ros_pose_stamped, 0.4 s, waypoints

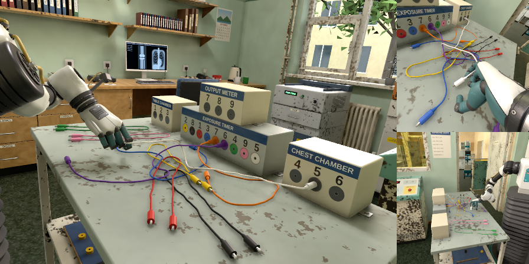R 184 -464 834, 31 -19 -93, -53 -85 0, 32, tips 15 14 109, 16 79 109, 6 43 75, -10 41 66, -21 39 60. Base. Camera -541 -722 1109, 96 5 -27, 7 -99 8
pose: {position: {x: 0.1844, y: -0.4640, z: 0.8343}, orientation: {x: 0.945, y: -0.271, z: 0.177, w: 0.050}}
gripper: {position: 0.0324}
thumb: {thumb_x: 0.0153, thumb_y: 0.0138, thumb_z: 0.1086}
index: {index_x: 0.0155, index_y: 0.0791, index_z: 0.1089}
middle: {middle_x: 0.0060, middle_y: 0.0434, middle_z: 0.0745}
ring: {ring_x: -0.0096, ring_y: 0.0407, ring_z: 0.0655}
little: {little_x: -0.0215, little_y: 0.0392, little_z: 0.0596}
base: {forward: 0.0000, left: 0.0000, turn_left: 0.000}

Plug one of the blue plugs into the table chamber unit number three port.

pose: {position: {x: 0.1572, y: -0.4722, z: 0.8355}, orientation: {x: 0.931, y: -0.321, z: 0.164, w: 0.056}}
gripper: {position: 0.0327}
thumb: {thumb_x: 0.0149, thumb_y: 0.0129, thumb_z: 0.1080}
index: {index_x: 0.0148, index_y: 0.0786, index_z: 0.1083}
middle: {middle_x: 0.0055, middle_y: 0.0434, middle_z: 0.0745}
ring: {ring_x: -0.0097, ring_y: 0.0407, ring_z: 0.0651}
little: {little_x: -0.0213, little_y: 0.0392, little_z: 0.0597}
base: {forward: 0.0001, left: 0.0000, turn_left: 0.000}
